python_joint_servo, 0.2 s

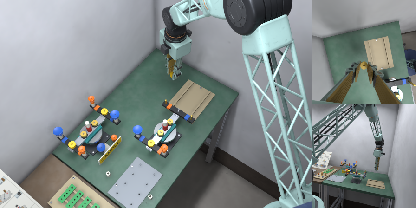R joints 26 38 99 0 42 -96, 749 -347 162, 2 -1 -100, -94 34 -2, 28. Torso joints 151. Base. Camera 240 432 1312, 34 -43 -84, -80 -60 -1
arm.servo_j([0.449, 0.666, 1.721, -0.001, 0.737, -1.668])
arm.gripper.move(0.028)
torso.move(0.151)
base.move(0.000, 0.000, 0.000)

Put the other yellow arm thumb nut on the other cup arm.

arm.servo_j([0.429, 0.619, 1.804, 0.003, 0.721, -1.999])
arm.gripper.move(0.018)
